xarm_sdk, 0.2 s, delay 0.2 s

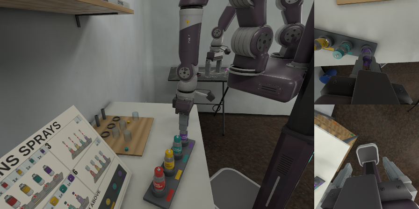R 349 -29 1019, 0 0 -100, 0 -100 0, 94. L 144 424 922, 0 1 -100, 51 -86 -1, 24. Base. Camera -231 824 1284, 73 -53 -44, -60 -80 -3
right.set_servo_cartesian([348.8, -28.9, 1018.7, 179.9, 0.1, 0.0])
right.set_gripper_position(850)
left.set_servo_cartesian([143.8, 423.8, 922.4, -179.5, -0.4, 30.6])
left.set_gripper_position(213)
base.move(0.0, 0.0, 0.0)

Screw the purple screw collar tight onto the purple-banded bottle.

right.set_servo_cartesian([348.7, -28.4, 1019.0, 179.9, 0.1, 0.0])
left.set_servo_cartesian([143.6, 422.7, 917.4, -179.8, 0.0, -21.3])
left.set_gripper_position(161)
base.move(-0.1, 0.1, 0.0)
